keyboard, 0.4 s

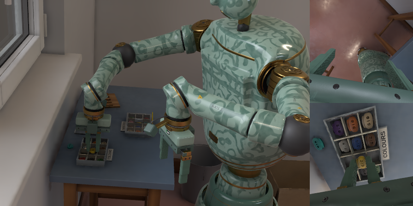R -150 831 1385, 0 100 0, 100 0 0, 20. L 98 678 1061, 0 100 1, -39 0 92, 110. Base. Camera 868, 3 42 91, 100 -7 0

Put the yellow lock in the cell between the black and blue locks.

R> f3 w2 x20
